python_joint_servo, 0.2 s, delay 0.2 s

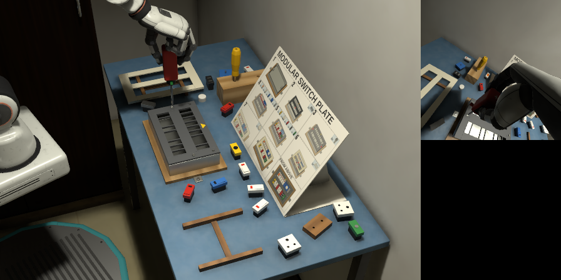R joints 8 -9 122 -23 36 14, 565 -77 252, 0 2 -100, 93 -37 -1, 35, tips 27 37 176, 33 94 178, 8 91 177, -15 61 79, -31 59 72. Torso joints 496. Base. Camera -160 -1231 1155, 45 59 -67, 79 -61 -1
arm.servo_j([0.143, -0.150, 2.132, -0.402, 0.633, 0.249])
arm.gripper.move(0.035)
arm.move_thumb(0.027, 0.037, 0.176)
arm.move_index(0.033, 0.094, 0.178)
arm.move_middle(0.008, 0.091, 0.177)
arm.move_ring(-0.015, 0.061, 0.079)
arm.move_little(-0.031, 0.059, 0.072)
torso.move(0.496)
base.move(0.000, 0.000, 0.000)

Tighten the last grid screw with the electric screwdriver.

arm.servo_j([0.142, -0.147, 2.148, -0.411, 0.617, 0.268])
arm.gripper.move(0.020)
arm.move_thumb(0.031, 0.080, 0.160)
arm.move_index(0.030, 0.070, 0.171)
arm.move_middle(0.007, 0.072, 0.168)
arm.move_ring(-0.015, 0.062, 0.079)
arm.move_little(-0.030, 0.059, 0.073)
